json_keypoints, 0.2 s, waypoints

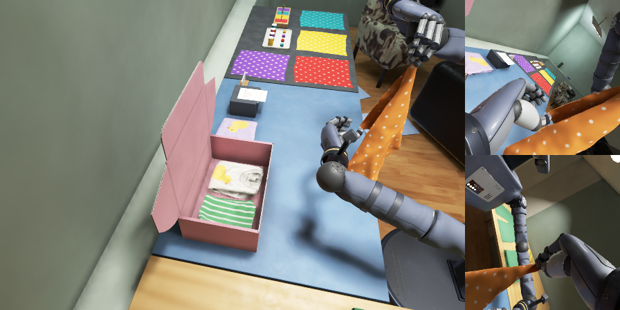R 514 -35 1242, -1 61 -79, -69 57 45, 0, tips 15 42 124, 22 49 125, 8 51 127, -13 47 121, -28 50 110. L 598 -23 1036, -71 -68 -16, -69 72 0, 27, tips 15 -26 125, 21 -68 125, 4 -68 125, -12 -69 122, -28 -71 109. Base. Camera 812 648 1588, 14 -66 -73, -98 -19 -1
{"right": {"points": [515.6, -108.1, 1337.5, 521.0, -40.8, 1237.7, 507.3, -29.4, 1246.7], "thumb": [14.7, 42.4, 124.5], "index": [21.8, 49.2, 125.3], "middle": [8.3, 51.0, 126.8], "ring": [-12.6, 47.1, 121.4], "little": [-27.9, 49.5, 109.6]}, "left": {"points": [683.8, 59.2, 1054.6, 582.1, -6.0, 1035.9, 614.3, -39.6, 1036.0], "thumb": [14.6, -26.2, 124.5], "index": [20.9, -67.7, 125.3], "middle": [4.0, -67.8, 125.0], "ring": [-12.1, -68.6, 121.6], "little": [-27.8, -70.9, 108.9]}, "base": [0.0, 0.0, 0.000]}

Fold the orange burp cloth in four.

{"right": {"points": [515.6, -108.0, 1337.5, 521.0, -40.8, 1237.8, 507.3, -29.3, 1246.8], "thumb": [20.3, 80.4, 101.5], "index": [18.2, 26.6, 113.6], "middle": [4.8, 38.1, 119.4], "ring": [-12.6, 47.4, 121.1]}, "left": {"points": [678.6, 53.3, 1052.1, 576.1, -11.0, 1034.4, 608.1, -45.0, 1034.3], "thumb": [14.5, -25.9, 124.6], "index": [20.9, -68.3, 125.0], "middle": [4.0, -67.4, 125.0], "ring": [-12.2, -68.5, 121.6], "little": [-27.8, -70.7, 108.9]}, "base": [-0.2, 0.0, 0.000]}
